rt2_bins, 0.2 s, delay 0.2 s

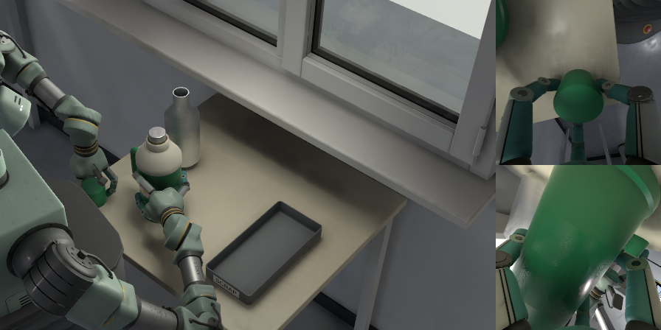R 445 176 96, 22 96 -18, -97 22 -1, 102, tips 0 -83 143, 30 37 148, -32 34 147. L 336 297 27, 0 0 -100, -91 -42 0, 56, tips 0 38 146, 32 -19 146, -28 -18 146. Base. Camera -228 -1083 1509, 44 57 -69, 80 -59 3

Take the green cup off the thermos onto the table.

0 128 128 128 128 128 128 99 128 128 128 128 128 128 129 128 127 128 128 129 128 128 128 143 128 129 128 131 126 127 126 126 127 128 128 128
